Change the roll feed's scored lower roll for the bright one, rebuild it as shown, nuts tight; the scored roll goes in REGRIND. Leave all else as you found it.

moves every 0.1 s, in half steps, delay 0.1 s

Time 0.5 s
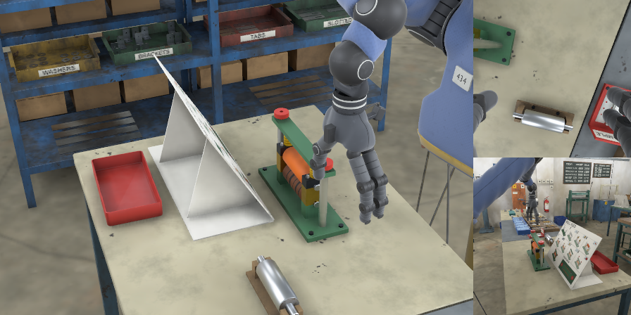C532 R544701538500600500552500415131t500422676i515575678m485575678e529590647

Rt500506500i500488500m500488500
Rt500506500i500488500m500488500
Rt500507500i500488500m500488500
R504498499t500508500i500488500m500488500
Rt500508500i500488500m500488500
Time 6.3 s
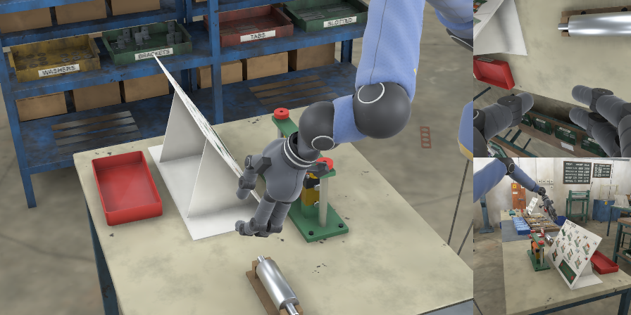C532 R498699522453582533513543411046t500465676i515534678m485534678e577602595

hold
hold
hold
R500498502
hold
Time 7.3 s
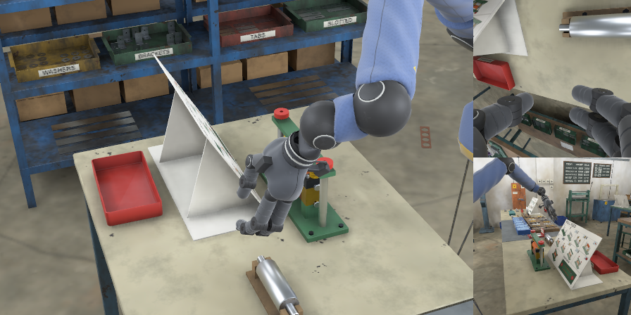C532 R499699525454583532514542410046t500465676i515534678m485534678e575599599

R548492560491494484500e471440586
R557488574488494479500e474430605
R562488580487494475500e463440621
R564490582487492475500
R562492582487492475500
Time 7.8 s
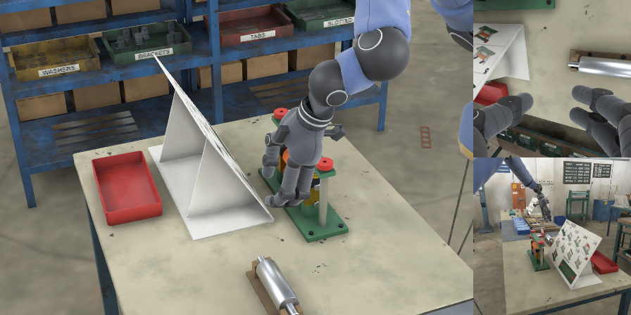C532 R515698547470593519528528408046t500465676i515534678m485534678e566582630

R562492582488492473500e443482633
R562492580488492473500e450490632
R564492580487492475500e452500633
R562494580487492475500e447512634
R557498574487494477500e440530628
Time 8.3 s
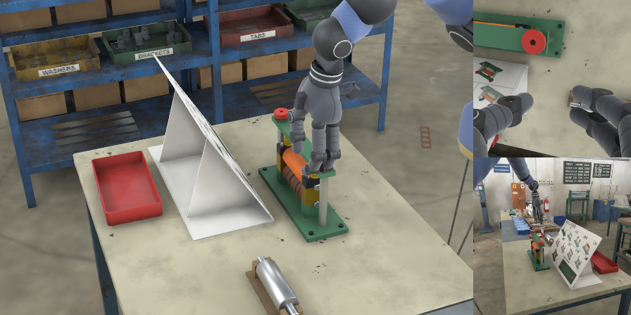C532 R530697566488599507539511409046t500465676i515534678m485534678e553579668

R551506565488494479500
R535514545493496484500
R520516521496498489500
R511510505
hold
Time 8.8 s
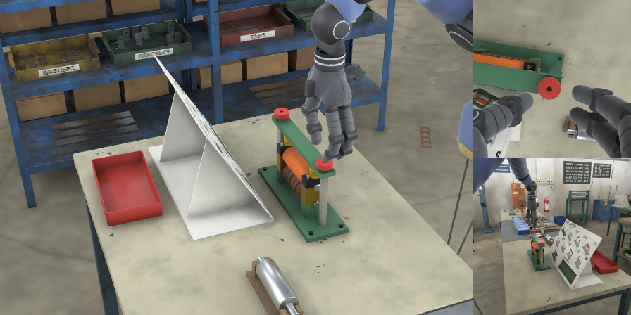C532 R538700577499600500543500410046t500465676i515534678m485534678e544585685

hold
hold
R501508504t500502500i500499500m500499500
R503520507t500506499i500496500m500496500
R503532505502498500500t500502500i500499500m500499500
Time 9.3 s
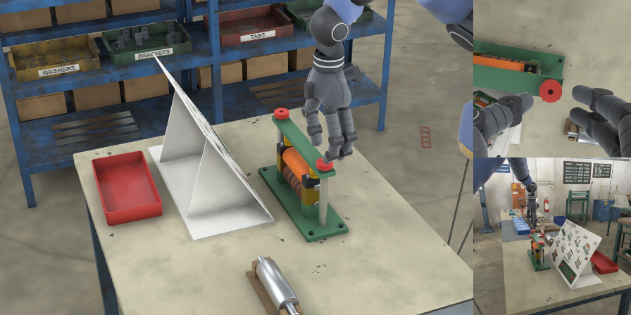C532 R538702578500600500543500410043t500467676i515533678m485533678e543586686

R503538503t500498500
R504532501
R502518500
hold
hold
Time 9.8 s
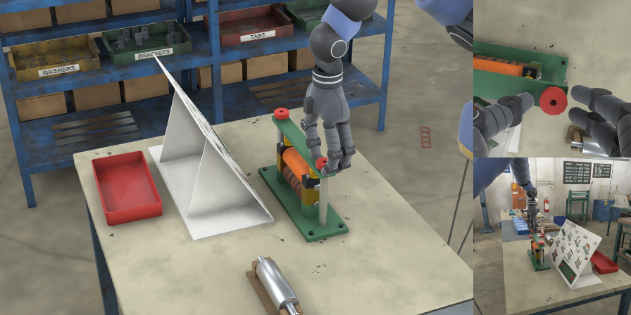C532 R538710578500600501543501410044t500465676i515532678m485532678e540590684

R504498499
hold
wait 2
R502496498
hold
R505496497
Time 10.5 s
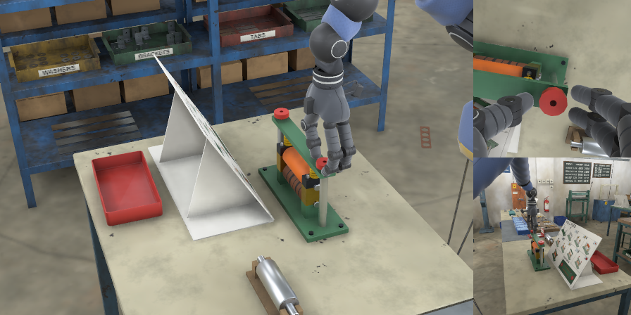C532 R538709578500600501543501410045t500465676i515532678m485532678e540590684

Re502498498
hold
hold
R502498500t500507500i500492500m500492500
Rt500511500i500489500m500489500
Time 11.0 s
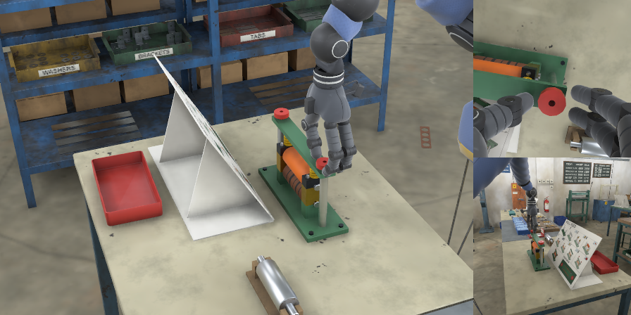C532 R538709578500600501543501410042t500467676i515531678m485531678e541589684

Rt500511500i500489500m500489500
Rt500502500i500499500m500499500
Rt500510496i500494497m500494497
Rt500521491i500486494m500485494
Rt500528487i500480492m500479492
hold
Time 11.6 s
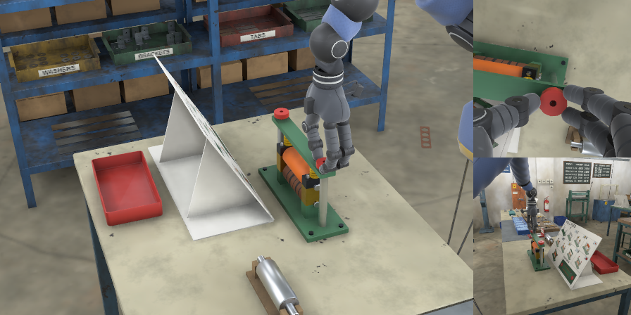C532 R538710578500600501543501410025t500475675i515522676m485522677e540589684

Rt500528488i500480493m500479493
hold
R504496499500478500500
R504496499500440500500e509490498
R504496499500412500500
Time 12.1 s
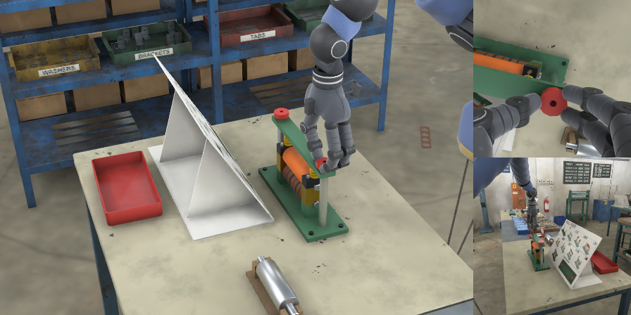C532 R538710578500600501568501427024t500475675i515522677m485522677e541588684

R504496499500402500500e518480494
R504496499500402500500
R506496499500402500500e521478490
R506496499500402500500
R506496499502402500500e523480491
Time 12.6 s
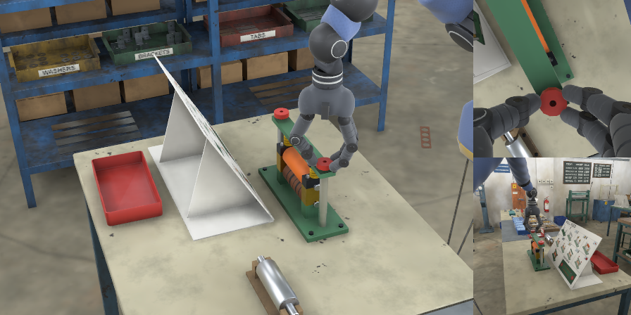C532 R538710578500600501599500510024t500475676i515521677m485521677e547582683

R506496499500402500500
R506496499500402500500e523478491
R506496501500402500500
R506498501500402500500e523478487
R506498501500402500500
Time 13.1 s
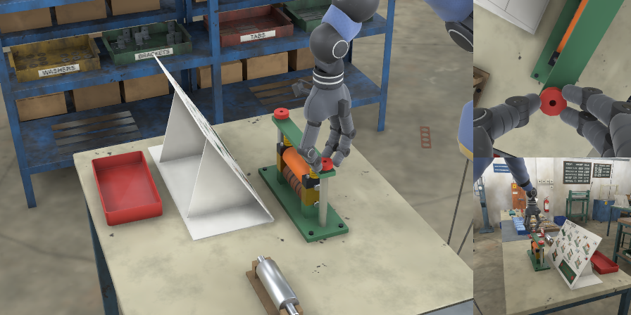C532 R538710578500600501559499580024t500475676i515521677m485521677e554576680

R506496501500402500500e525480487
R504498501500402500500
R504498501500402500500e526480485
R504498501500402500500
R504498501500402500500e528482484
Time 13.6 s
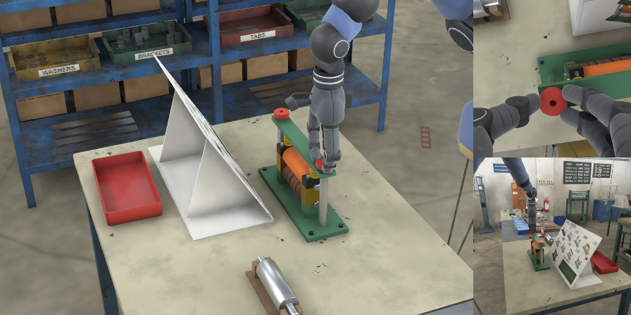C532 R538709578500600501472499596024t500475675i515521677m485521677e562569677

R504498501500402500500
R504498501500402500500
R504498501500402498500e529482482
R504498501500402498500
R504498499500404500500
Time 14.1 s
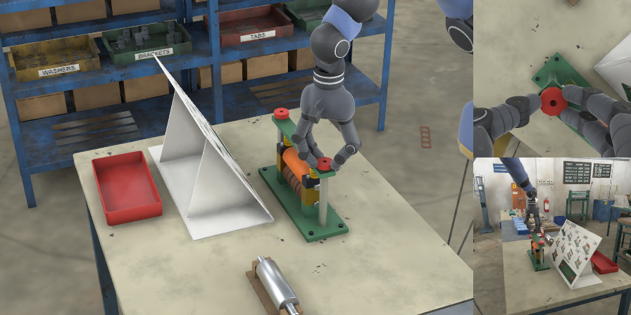C532 R538709578500600502406499534024t500476675i515522677m485522677e571564672

R502498498498406500500e527484481
R502498498498420500500
R502498498500456500500
hold
R502498498500498498500
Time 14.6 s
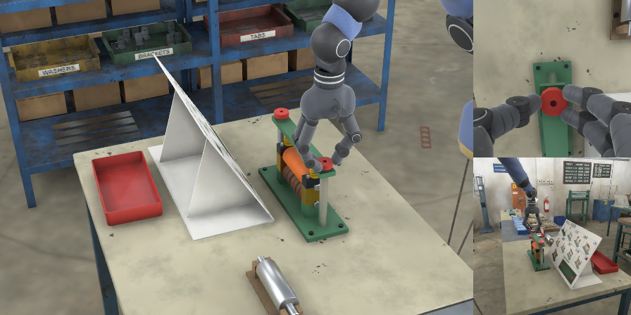C532 R538709578499600501402500478024t500476675i515522677m485522677e577560669

hold
Rm500479491
Rt500518493i500487496m500486495e489508504
Rt500504499i500497499m500496499e482512508
R502496498t500499500i500501500m500501500e477512511
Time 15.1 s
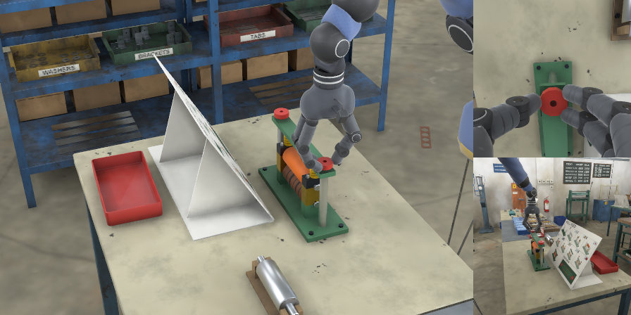C532 R538709578500600501402500478026t500474676i515522677m485523678e575561670

Rt500498500i500502500m500502500e475512511
R505496497500514500500t500497500i500503500m500503500e458524521
R504496499500552502500t500495500i500506500m500507500e412556544
R500496500500584502500t500494500i500507500m500507500e374590558
R500498502500596500500t500497500m500506500e383594545
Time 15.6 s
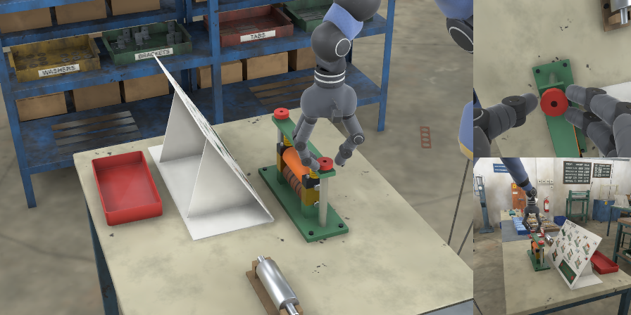C532 R539709578500600500401500513038t500468676i515528677m485530678e557573680

R502498500502598500500m500502500
R505496497502598500500
R507496497502596500500
R502500500502596500500
R500500500500596502500e476526505
